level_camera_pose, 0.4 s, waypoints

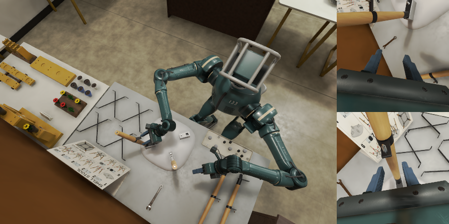R -211 1060 289, -77 61 -19, -25 0 97, 42. L 99 994 97, -67 74 -7, 73 68 10, 50. Base. Camera 2003, -5 91 40, 100 6 0
R447765322423561481475500597042 L525748274433574493573568510050 B500500500

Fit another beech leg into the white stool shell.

L530761267443580483560555558051
